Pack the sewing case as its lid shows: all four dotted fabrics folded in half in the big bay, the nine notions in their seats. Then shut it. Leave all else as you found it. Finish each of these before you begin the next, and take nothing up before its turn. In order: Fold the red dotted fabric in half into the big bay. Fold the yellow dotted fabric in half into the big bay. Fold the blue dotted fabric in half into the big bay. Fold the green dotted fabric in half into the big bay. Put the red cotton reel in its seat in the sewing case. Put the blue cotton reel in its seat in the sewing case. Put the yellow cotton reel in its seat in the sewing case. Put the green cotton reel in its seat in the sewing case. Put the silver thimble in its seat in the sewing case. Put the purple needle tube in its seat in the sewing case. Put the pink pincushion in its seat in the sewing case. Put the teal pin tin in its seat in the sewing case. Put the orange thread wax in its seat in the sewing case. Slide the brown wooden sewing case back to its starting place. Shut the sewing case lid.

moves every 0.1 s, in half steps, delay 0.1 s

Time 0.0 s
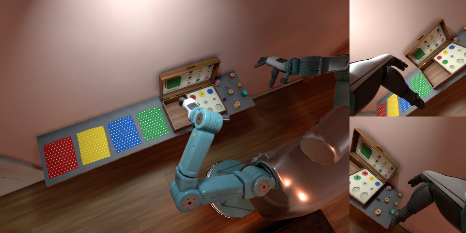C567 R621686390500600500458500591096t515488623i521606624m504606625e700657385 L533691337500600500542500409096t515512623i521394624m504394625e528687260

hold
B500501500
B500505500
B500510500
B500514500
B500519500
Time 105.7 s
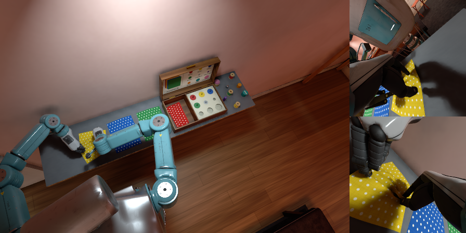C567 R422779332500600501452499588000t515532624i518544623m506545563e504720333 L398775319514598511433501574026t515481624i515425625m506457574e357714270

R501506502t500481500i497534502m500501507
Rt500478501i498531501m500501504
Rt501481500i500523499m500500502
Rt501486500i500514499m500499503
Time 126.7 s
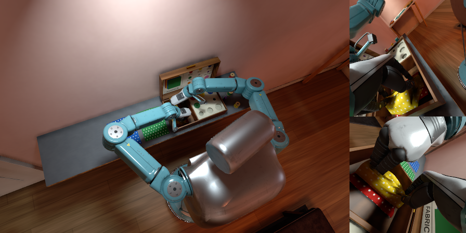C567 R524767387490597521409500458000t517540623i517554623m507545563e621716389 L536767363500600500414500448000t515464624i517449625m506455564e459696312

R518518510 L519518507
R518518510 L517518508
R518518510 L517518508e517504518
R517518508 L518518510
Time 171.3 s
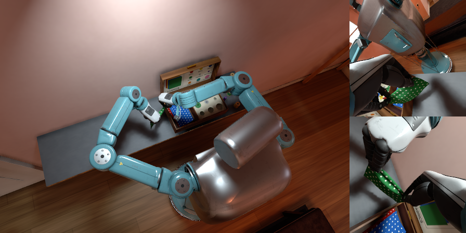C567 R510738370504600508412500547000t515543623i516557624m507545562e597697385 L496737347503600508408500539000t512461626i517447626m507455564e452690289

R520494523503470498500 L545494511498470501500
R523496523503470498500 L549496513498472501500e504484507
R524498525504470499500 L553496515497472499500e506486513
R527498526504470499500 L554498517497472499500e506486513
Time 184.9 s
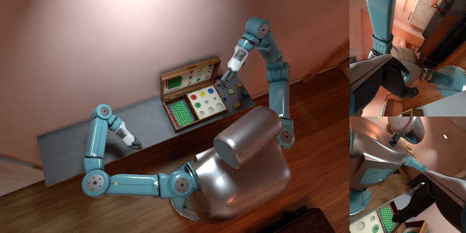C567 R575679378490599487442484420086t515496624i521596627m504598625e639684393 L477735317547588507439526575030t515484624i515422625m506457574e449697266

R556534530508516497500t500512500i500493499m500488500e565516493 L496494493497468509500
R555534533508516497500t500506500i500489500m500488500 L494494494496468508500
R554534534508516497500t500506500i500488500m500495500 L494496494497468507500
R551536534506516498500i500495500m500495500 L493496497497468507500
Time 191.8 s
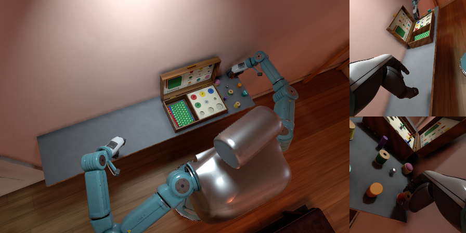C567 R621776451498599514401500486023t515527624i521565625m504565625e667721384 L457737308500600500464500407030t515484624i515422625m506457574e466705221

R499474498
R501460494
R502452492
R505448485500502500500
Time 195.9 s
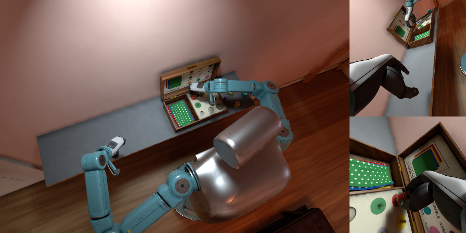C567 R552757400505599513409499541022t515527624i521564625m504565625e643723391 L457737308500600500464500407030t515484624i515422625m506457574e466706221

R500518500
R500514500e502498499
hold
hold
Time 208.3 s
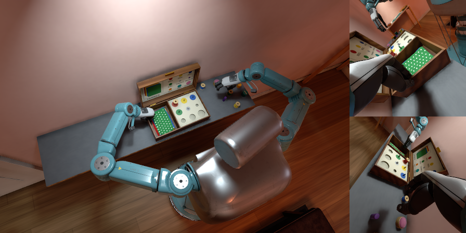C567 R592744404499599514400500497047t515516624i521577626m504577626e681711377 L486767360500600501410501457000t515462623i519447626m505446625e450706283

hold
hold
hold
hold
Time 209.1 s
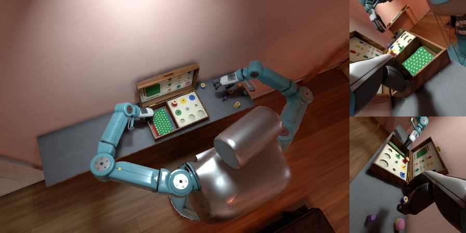C567 R588745409499599514400500493047t515516624i521577626m504577626e675713381 L485767359500600500410500456000t515463624i519448625m505447625e450706283

R443538552500490500500
R448546549500492500500
R453556545
R457566543 Lt503476490m499508496
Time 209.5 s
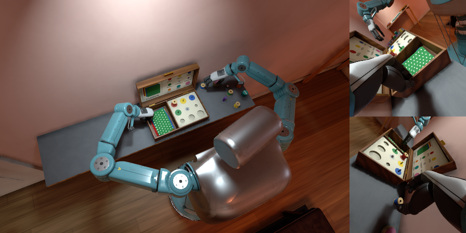C567 R576754419498599513401500486047t515516624i521577626m504577626e661719387 L485767359500600500410500456000t515463624i519448625m505447625e450706283

R467568534503500501500
R477564523
R491556511
R497546502 Lm501507496
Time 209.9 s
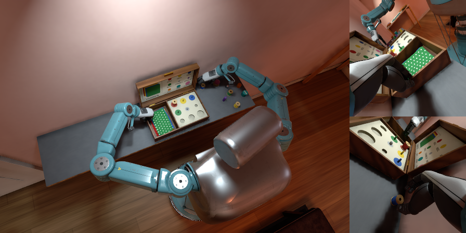C567 R570768426498599514401500486047t515516624i521577626m504577626e654725388 L485767359500600500410500456000t515463624i519448625m503447625e450706283

R500536500
R500528500
R500518500
R500508500
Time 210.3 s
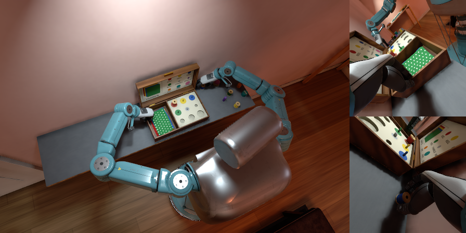C567 R570775426498599514401500486047t515516624i521577626m504577626e654727387 L485767359500600500410500456000t515463624i519448625m504447625e450706283

hold
hold
Rt500503500i500497500m500497500
Rt500509500i500491500m500491500
Rt500512500i500487500m500487500
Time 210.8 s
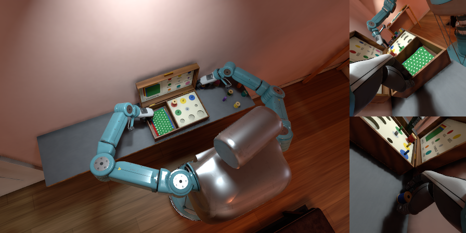C567 R570776426498599514401500486043t515517624i521576626m504576626e654728387 L485767359500600500410500456000t515463624i519448625m504447625e450706283

Rt500512500i500487500m500487500
Rt500511500i500493500m500494500
Rt500501499i500498499m500499499
R500502500t500506498i499496498m500498498
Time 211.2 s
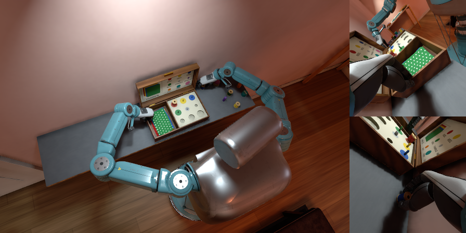C567 R570775426498599514401500486024t515526625i521565626m504565627e654727387 L485767359500600500410500456000t515463624i519448625m504447625e450706283

Rt501511496i499492497m500495497
Rm500496498
Rt501509498i500495499m500497499
hold
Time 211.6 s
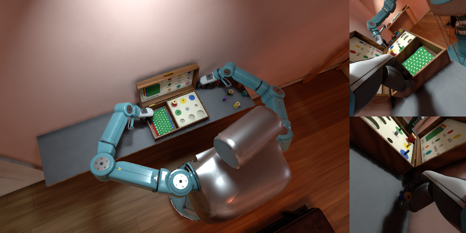C567 R570776426498599514401500486023t515526624i521564625m504565625e654728387 L485767359500600500410500456000t515463624i519448625m504447625e450706283

hold
R503488501e505488504
R504476499
R506464498
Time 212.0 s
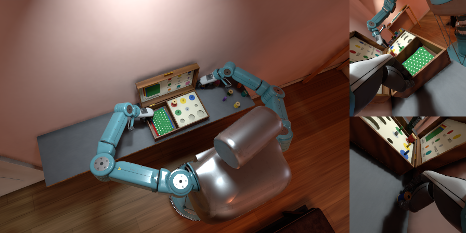C567 R570774426498599514401500486023t515526624i521565626m504565625e655726388 L485767359500600500410500456000t515463624i519448625m504447625e450706283

R507454493
R511446483500502500500
R512442471500506500500
R516438451500514500500 Lt502476490m501506497
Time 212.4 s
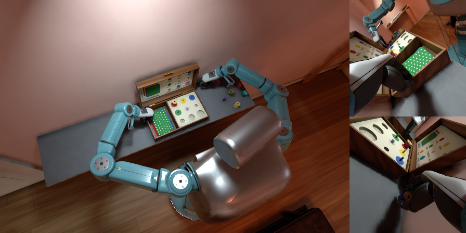C567 R572764423498599514401500487023t515526624i521565626m504565625e659722388 L485767359500600500410500456000t515463624i519448625m504447625e450706283

R518434433500522500500
R516448430498526501500t500510498i499493498m500496499
R504466440498530501500t501512497i499492498
R475484447497532499500
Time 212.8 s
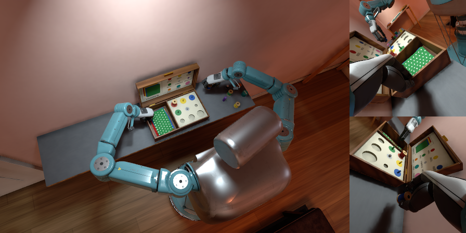C567 R575753410500599515400500503023t515527624i521564625m504565625e667717385 L485767359500600500410500456000t515463624i519448625m504447625e450706283

R444494448499534498500
R421498449500532500500e422508527
R416498452498530501500e409508526
R431500464498520501500e421508518
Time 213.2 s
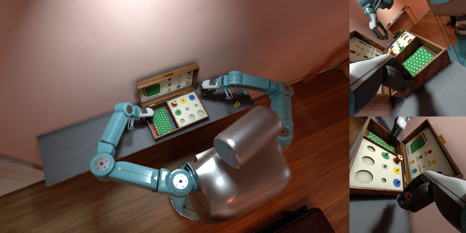C567 R565751401504599514403500524023t515527624i521564626m504565626e658718389 L485767359500600500410500456000t515463624i519448625m504447625e450706283

R451506480e444508510
R463510498500502500500t500510498i500493498
R469512508t500508498i500494498m501497499
R477512513501500502500
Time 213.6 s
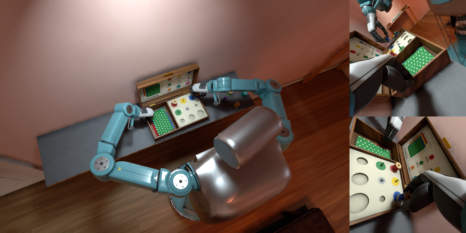C567 R552752396505599513405500533023t515527624i521564626m504565626e643720392 L485767359500600500410500456000t515463624i519448625m504447625e450706283

R484510513
R494506509i500495499
hold
hold
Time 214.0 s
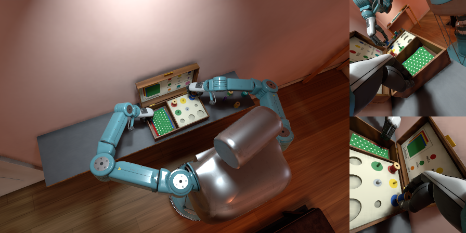C567 R550754398504599514405500533023t515526624i521564625m504565626e642721392 L485767359500600500410500456000t515463624i519448625m504447625e450706283

hold
R498500501
R498502504
R498504504
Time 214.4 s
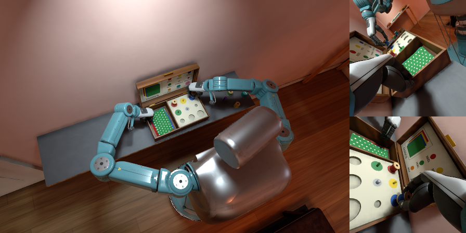C567 R550754399504599514405499533023t515526624i522564626m504565626e642721392 L485767359500600500410500456000t515463624i519448625m504447625e450706283

R498506501
R500508500
R500512500
R500514500
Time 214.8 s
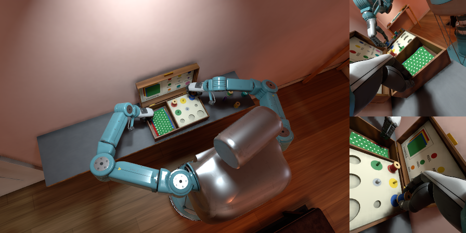C567 R549756399504599514405499533023t515526624i522564626m504565626e642722391 L485767359500600500410500456000t515463624i519448625m504447625e450706283

R500516500
R500516500
R500518500
R500516500
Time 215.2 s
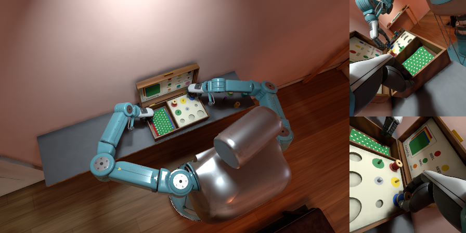C567 R549759399504599514405500533023t515526624i522564626m504565626e642724391 L485767359500600500410500456000t515463624i519448625m504447625e450706283

R500512500
R500506500
hold
hold
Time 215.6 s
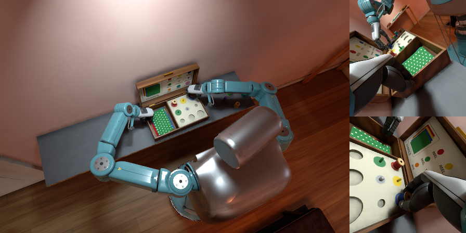C567 R549761399504599514405499533023t515526624i522564626m504565626e642725390 L485767359500600500410500456000t515463624i519448625m504447625e450706283

Rt501506499i499496499m500498499
Rt500502500i500499500m500499500
Rt500499500i500501500m500501500
Rt500499500i500501500
Rt500498500i500502500m500502500
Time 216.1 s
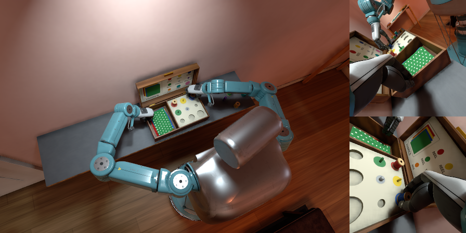C567 R549761399504599514405499533027t515525624i521565626m504566626e642725390 L485767359500600500410500456000t515463624i519448625m504447625e450706283

Rt500498500i500503500m500503500
Rt500495500i500507500m500507500
Rt500494500i500508500m500508500
Rt500496500
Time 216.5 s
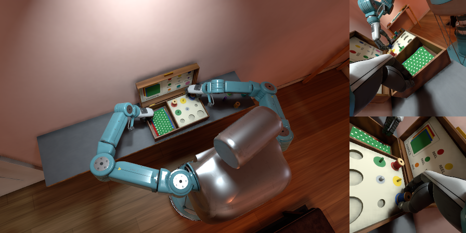C567 R549761399504599514405499533037t515520624i521572626m504573626e642725390 L485767359500600500410500456000t515463624i519448625m504447625e450706283

hold
hold
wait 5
R500492500
R500484500
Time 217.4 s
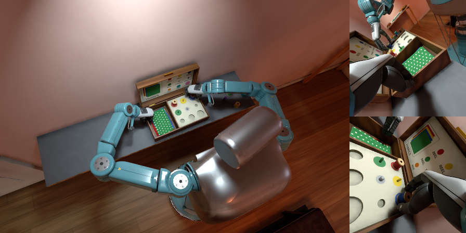C567 R549761399504599514405500533042t514518624i522575626m504576626e642724391 L485767359500600500410500456000t515463624i519448625m504447625e450706283

R500472500
R502464499
R508458497
R514456496
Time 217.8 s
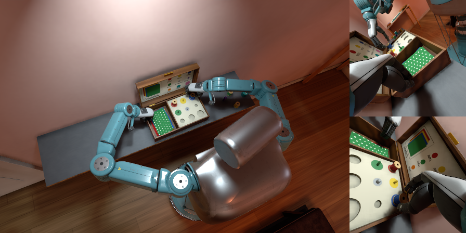C567 R550753399504599514405499533042t514518624i522575626m504576626e642721392 L485767359500600500410500456000t515463624i519448625m504447625e450706283

R517462493
R520472494
R514486496
hold
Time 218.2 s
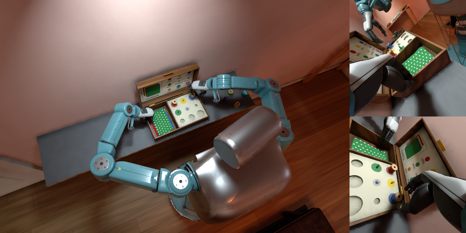C567 R553747398504599514405499533042t514518624i522575626m504576626e644718392 L485767359500600500410500456000t515463624i519448625m504447625e450706283

R500500500
hold
hold
R519500497497500499500t501498500i500502500m500502500
R543502496496500501500
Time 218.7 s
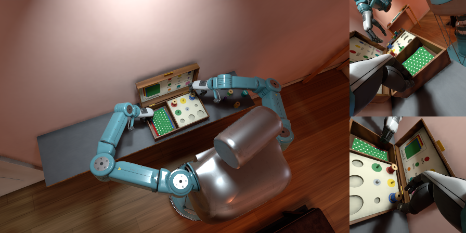C567 R555747397504599513405500533043t515518624i522575626m504576626e646718392 L485767359500600500410500456000t515463624i519448625m504447625e450706283

R568504494494500502500
R581506492494500502500t500499500e590492477
R588508492494500502500
R589510494494500502500
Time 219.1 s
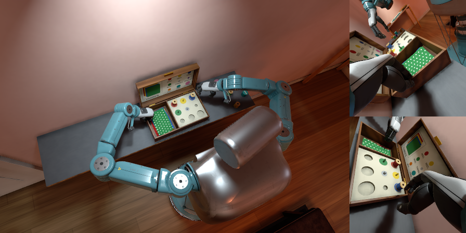C567 R570749396503600509405500533046t515517624i522577626m504577626e663717387 L485767359500600500410500456000t515463624i519448625m504447625e450706283

R588512495494500502500
R586514496494500502500
R590516498496500501500
R594518500496500501500
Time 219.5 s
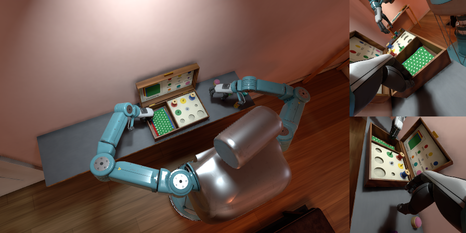C567 R589751395501600505405499533046t515517624i522577626m504577626e682713376 L485767359500600500410500456000t515463624i519448625m504447625e450706283

R600524503496500501500
R604530505494500502500
R604534505
R597536505496500501500
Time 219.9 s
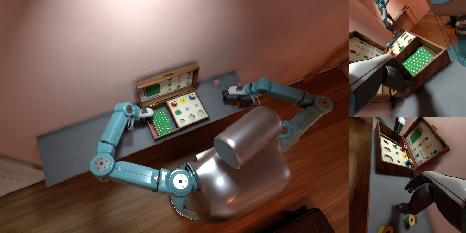C567 R607756395500600503405499533046t515517624i522577626m504578626e695706363 L485767359500600500410500456000t515463624i519448625m504447625e450706283

R583538505
R564538506497500499500
R538536504
R518534502
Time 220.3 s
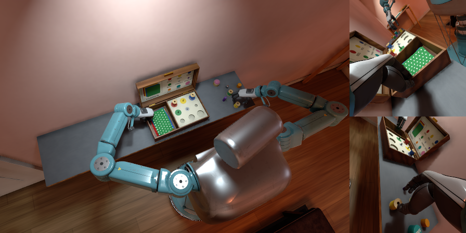C567 R624765396500600500406500533046t515517624i522577626m504578626e703696350 L485767359500600500410500456000t515463624i519448625m504447625e450706283

R506534501
R502532499
R499530498
R500530500
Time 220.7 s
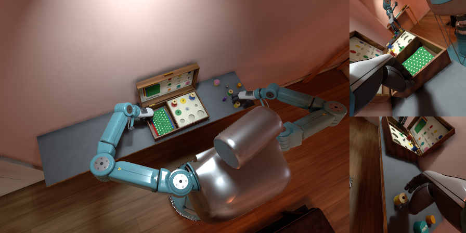C567 R625771396500600500405500533046t515517624i522577626m504578626e702697351 L485767359500600500410500456000t515463624i519448625m504447625e450706283

R500524500
R500518500
hold
hold
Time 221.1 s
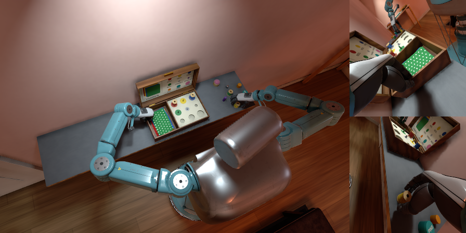C567 R624776396500600500405500533046t515517624i522577626m504578626e702699353 L485767359500600500410500456000t515463624i519448625m504447625e450706283

R500500500
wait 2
Rt500506500i500493499m500493499
Rt500511500i500487499m500488499
Rt500512500i500487500m500487500
Rt500511500i500489500m500488500
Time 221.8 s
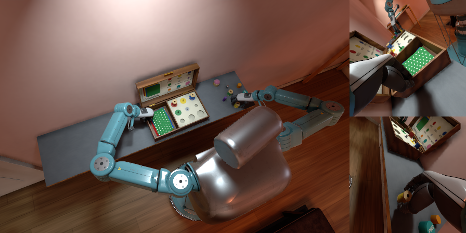C567 R624776396500600500405500533029t515524624i522567625m504569625e702699353 L485767359500600500410500456000t515463624i519448625m504447625e450706283

Rt500501500i500501500m500495500
Rt500503499i499498499m500500499
Rt501509497i499495498m500500498
Rt501514496i499491498m500497498
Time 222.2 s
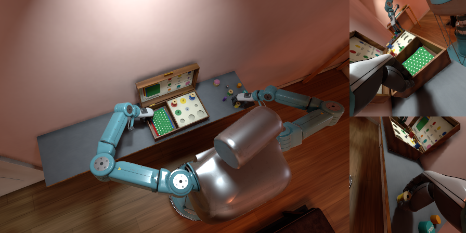C567 R624776396500600500405500533024t515526625i521565625m504565626e702699353 L485767359500600500410500456000t515463624i519448625m504447625e450706283

hold
Rt501513497i500491498m500495499
Rt501512497i500491497
hold
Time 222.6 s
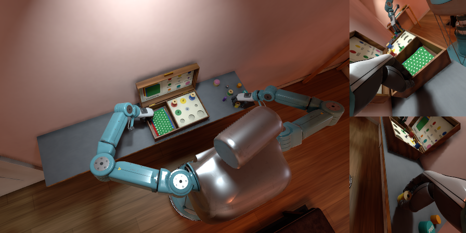C567 R624776396500600500405500533022t515527624i521564626m504565625e702699353 L485767359500600500410500456000t515463624i519448625m504447625e450706283

hold
R500484500
R500466500
R496452501
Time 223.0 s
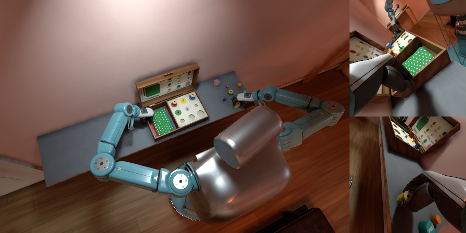C567 R624774396500600500405500533022t515527624i522564625m504565626e702698352 L485767359500600500410500456000t515463624i519448625m504447625e450706283

R493446500
R487448499
R479454497
R461460495
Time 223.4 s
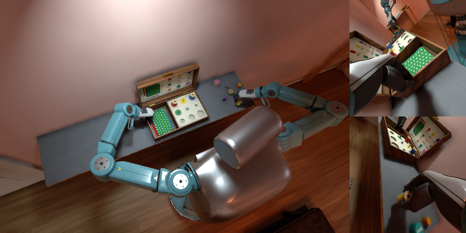C567 R622763396500600500406500533022t515527624i522564625m504565626e703697351 L485767359500600500410500456000t515463624i519448625m504447625e450706283

R444464491
R426466486
R415468484
R405470483e443550576
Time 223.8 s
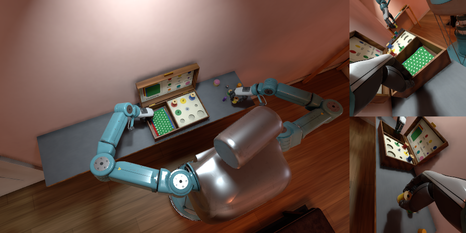C567 R610755394500600500405500533022t515527624i522564625m504565626e697704360 L485767359500600500410500456000t515463624i519448625m504447625e450706283

R398474483e426550585
R394476484e415546585
R395482483e406542579
R400488487e401534568
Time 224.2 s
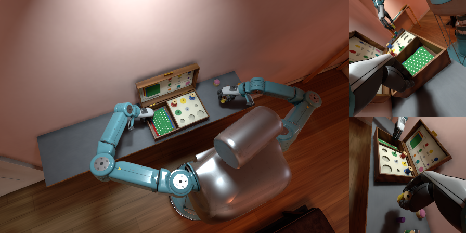C567 R588750390500600500405500532022t515527624i522564625m504565626e680714378 L485767359500600500410500456000t515463624i519448625m504447625e450706283

R404494489e399528557
R404496492e399522547
R403500495e397518539
R401502498501500502500e398514531
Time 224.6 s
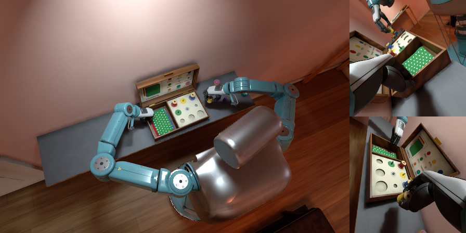C567 R570749388501600500405501533022t515527624i522564625m504565626e664718386 L485767359500600500410500456000t515463624i519448625m504447625e450706283

R400504501
R407502504
R418502506m501495498
R437504510
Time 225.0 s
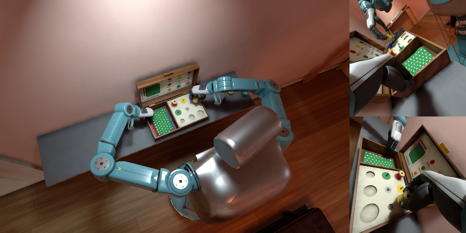C567 R548749389500600500405500533022t515527624i522564625m504565626e638720392 L485767359500600500410500456000t515463624i519448625m504447625e450706283

R453508512
R466514513
R473520513
R483520511
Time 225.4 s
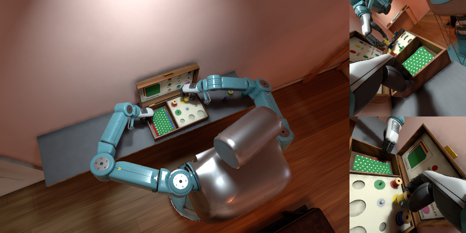C567 R538751391500600500405500533022t515527624i522563625m505565625e631722392 L485767359500600500410500456000t515463624i519448625m504447625e450706283

R491516508
hold
hold
hold
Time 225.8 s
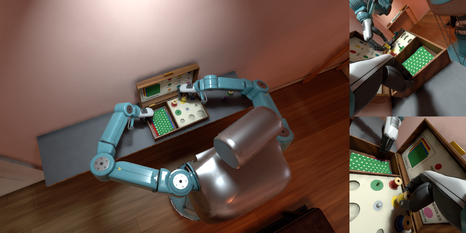C567 R536754393500600501405500532022t515527624i522563625m505565625e630723391 L485767359500600500410500456000t515463624i519448625m504447625e450706283

R500500500
R498502501
R498506501
R500508500
R500508500
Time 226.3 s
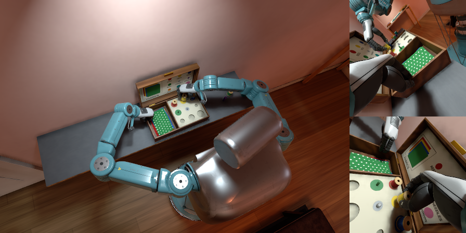C567 R536755393500600500405500533022t515527624i522563625m505565625e630723391 L485767359500600500410500456000t515463624i519448625m504447625e450706283

R500510500
R500512500
R500516500
R500518500
